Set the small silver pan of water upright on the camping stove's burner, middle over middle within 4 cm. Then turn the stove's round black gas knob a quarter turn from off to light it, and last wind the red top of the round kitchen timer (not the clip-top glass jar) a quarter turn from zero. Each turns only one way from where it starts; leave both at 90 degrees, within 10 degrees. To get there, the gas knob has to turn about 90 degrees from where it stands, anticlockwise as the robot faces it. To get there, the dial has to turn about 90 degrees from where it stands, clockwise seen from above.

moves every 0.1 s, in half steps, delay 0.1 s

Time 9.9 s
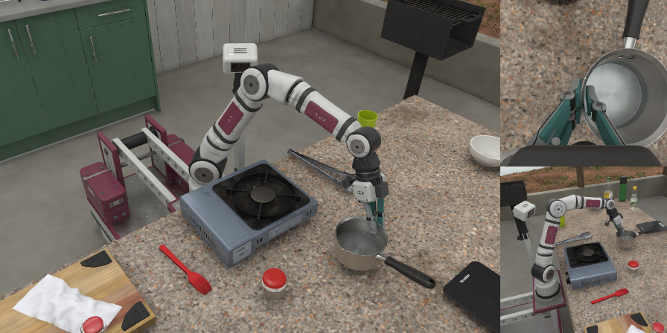C539 R588715458521591464427490433006e508648537

R492474504
R496486502
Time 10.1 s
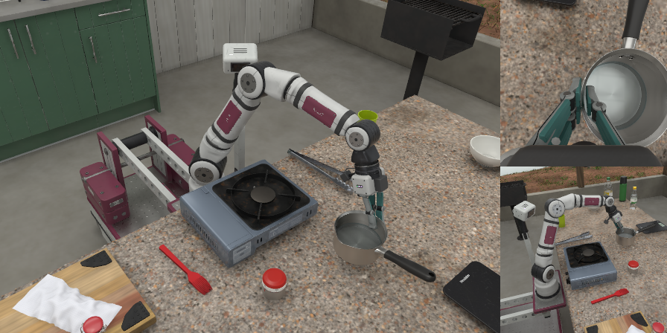C539 R587713458521591464427490432006e507647537

hold
hold
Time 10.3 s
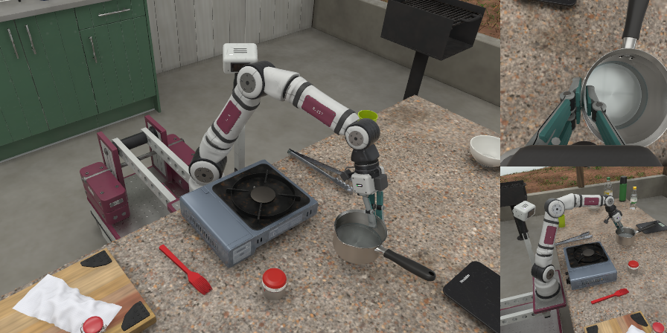C539 R587713458521591464427490432006e507647537

R484480511496498502500
R466466522
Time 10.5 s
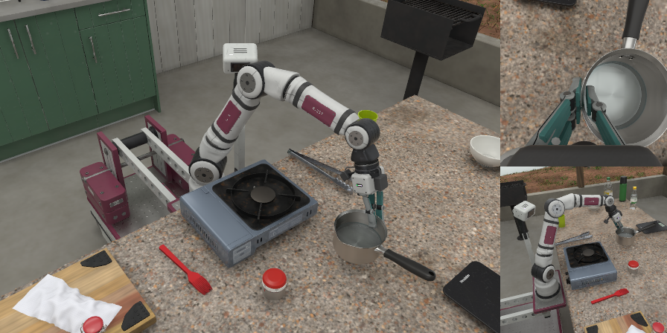C539 R587713458521591464427490432006e507647537

R449452534497496500500
R440448543497496500500
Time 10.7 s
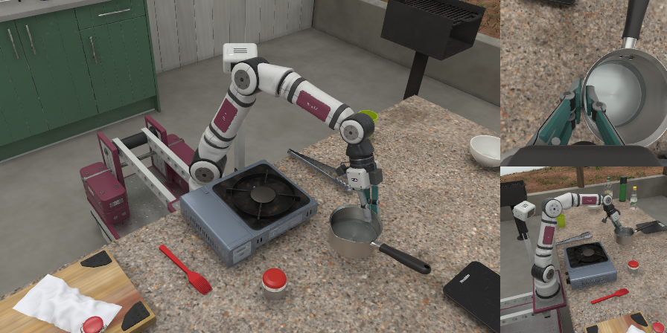C539 R583709461521591463428490432006e503645539

R428446549496496502500
R423448552498494503500
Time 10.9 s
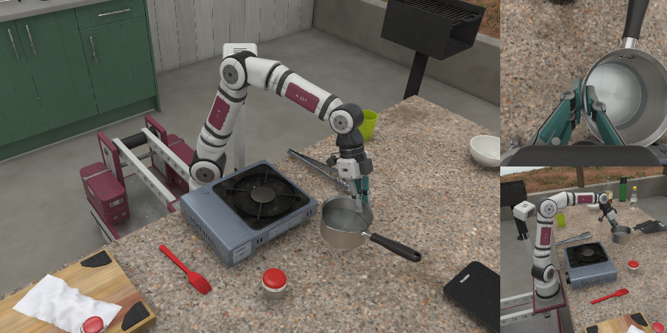C539 R576704466523590463429489431006e494642541

R419454554499492502500
R418462556499494502500
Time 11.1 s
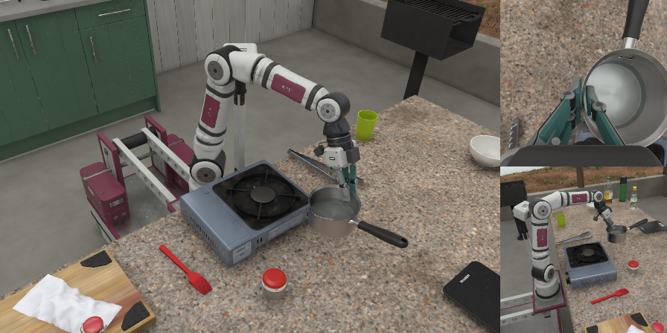C539 R568699472523590463430489429006e483639543

R414468558499494502500
R416474559499492502500e382502497
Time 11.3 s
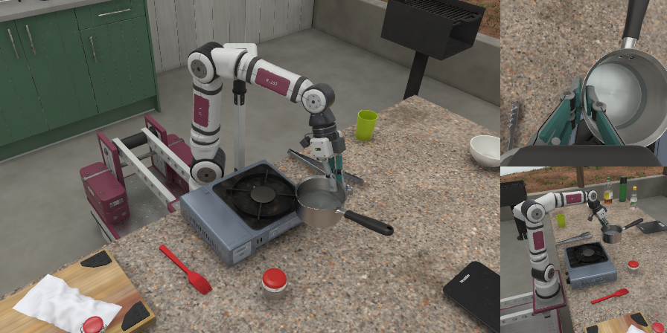C539 R559696478524590464432489428006e471638544

R413480560499492502500
R413488560498492503500
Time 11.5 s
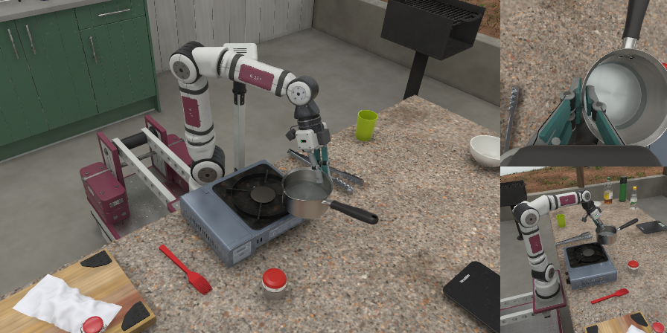C539 R548694485526590465434489425006e452638544

R412490561498492503500
R414494561499492502500
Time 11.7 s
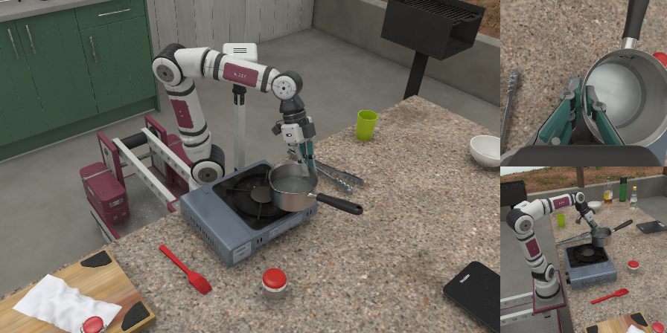C539 R538693492526590465437489423006e439641544

R420502557499494502500e403534503
R426512552499494502500
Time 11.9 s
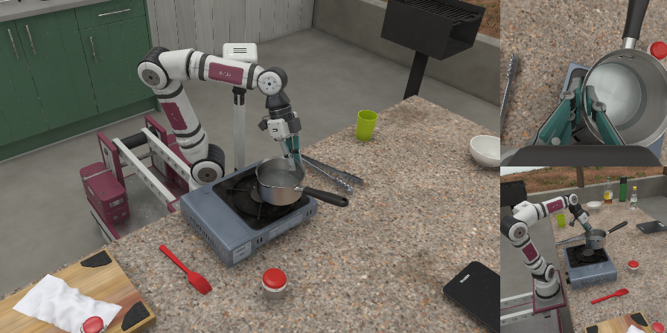C539 R529694498527590466438489422006e428645545

R450526537498494503500
R469534522
